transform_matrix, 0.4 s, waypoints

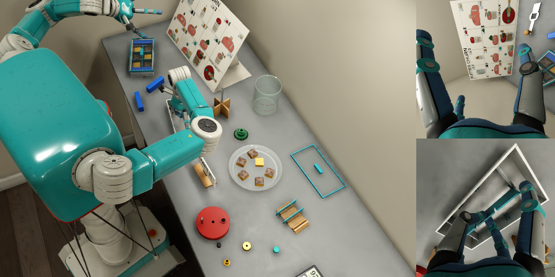R 447 6 41, 1 0 -100, 91 -41 1, 0, tips 0 -6 122, 75 0 122, 0 5 123, -75 0 122. L 489 261 329, 81 -12 -57, -53 -56 -64, 126, tips 0 73 123, 96 0 108, 0 -73 123, -96 0 108. Base. Camera -82 -775 1272, 36 43 -83, 77 -63 1
right matrix: 0.410 0.912 0.011 0.447 0.912 -0.410 0.004 0.006 0.008 0.008 -1.000 0.041; gripper: 0.000; thumb: 0.000 -0.006 0.122; index: 0.075 0.000 0.122; middle: 0.000 0.005 0.123; ring: -0.075 0.000 0.122
left matrix: 0.244 -0.531 0.811 0.489 -0.820 -0.560 -0.120 0.261 0.518 -0.636 -0.572 0.329; gripper: 0.126; thumb: 0.000 0.073 0.123; index: 0.096 0.000 0.108; middle: 0.000 -0.073 0.123; ring: -0.096 0.000 0.108
base: 0.000 0.000 0.000

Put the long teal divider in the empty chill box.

right matrix: 0.409 0.912 0.006 0.440 0.912 -0.409 0.010 0.020 0.012 0.002 -1.000 0.041; thumb: 0.000 0.005 0.116; index: 0.076 0.000 0.122; middle: 0.000 -0.011 0.113; ring: -0.076 0.000 0.122
left matrix: 0.244 -0.531 0.811 0.490 -0.820 -0.560 -0.120 0.262 0.518 -0.636 -0.572 0.329; index: 0.097 0.000 0.108; ring: -0.097 0.000 0.108
base: -0.001 0.000 0.000
